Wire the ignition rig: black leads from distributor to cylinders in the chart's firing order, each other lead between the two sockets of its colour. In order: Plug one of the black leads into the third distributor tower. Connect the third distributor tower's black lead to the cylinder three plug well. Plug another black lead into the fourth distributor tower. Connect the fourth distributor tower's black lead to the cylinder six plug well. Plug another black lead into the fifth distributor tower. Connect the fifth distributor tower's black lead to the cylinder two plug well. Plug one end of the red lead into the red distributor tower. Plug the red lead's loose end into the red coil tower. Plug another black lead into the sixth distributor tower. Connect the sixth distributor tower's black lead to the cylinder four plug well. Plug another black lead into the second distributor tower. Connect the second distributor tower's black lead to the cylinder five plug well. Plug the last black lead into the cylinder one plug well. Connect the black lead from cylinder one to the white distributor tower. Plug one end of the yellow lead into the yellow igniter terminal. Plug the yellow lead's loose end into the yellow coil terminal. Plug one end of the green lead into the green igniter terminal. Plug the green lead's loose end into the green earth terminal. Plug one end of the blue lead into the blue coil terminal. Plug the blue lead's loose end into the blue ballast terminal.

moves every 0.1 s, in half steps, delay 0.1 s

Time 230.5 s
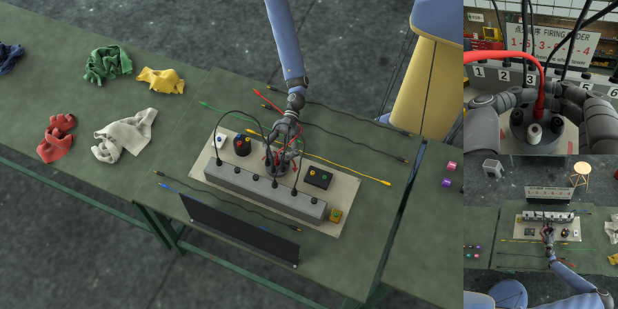C562 R510911461466514407406495534010t500483658i515515659m485516659e513824615

R508490518t500496501i500503500
R512486528i500501500m500501500
R516486532t500501500
R511490521t500501500
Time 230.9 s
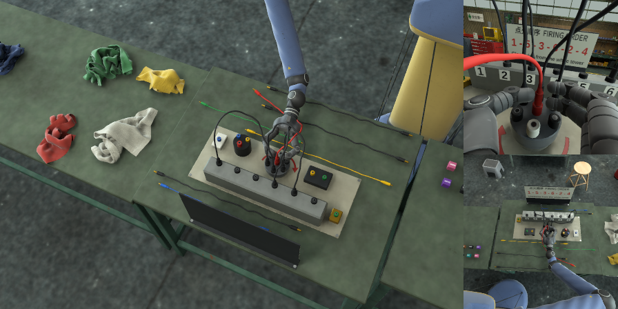C562 R511910465466514407406495534019t500478659i515519660m485519660e513822619

R505494507
hold
hold
hold
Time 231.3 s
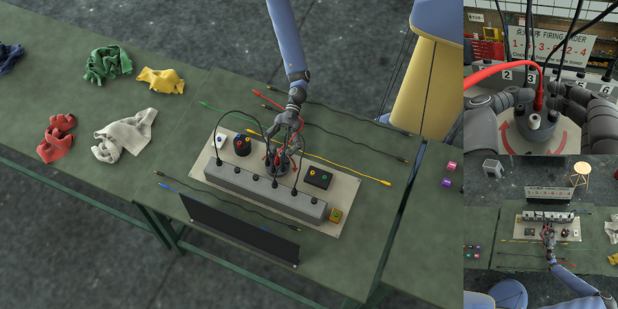C562 R512909467466514407406495534018t500479659i515519660m485519660e513821620

hold
R497484514
R489472526501500502500
R485462530503500507500
